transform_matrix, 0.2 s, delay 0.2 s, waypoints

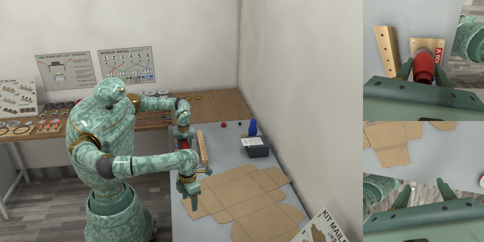R 640 -320 181, 1 1 -100, 73 -68 0, 66. L 451 173 78, 0 0 -100, -98 -20 0, 52. Base. Camera 941 -1133 1045, -31 81 -49, 94 32 -6
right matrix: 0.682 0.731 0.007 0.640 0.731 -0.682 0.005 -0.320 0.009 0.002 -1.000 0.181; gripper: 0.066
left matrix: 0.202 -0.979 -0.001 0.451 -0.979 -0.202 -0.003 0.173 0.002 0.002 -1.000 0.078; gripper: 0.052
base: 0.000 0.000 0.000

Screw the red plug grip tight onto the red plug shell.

right matrix: 0.675 0.738 0.008 0.640 0.738 -0.675 0.006 -0.320 0.010 0.002 -1.000 0.181
left matrix: 0.106 -0.994 -0.003 0.449 -0.994 -0.106 -0.003 0.171 0.003 0.004 -1.000 0.078; gripper: 0.040
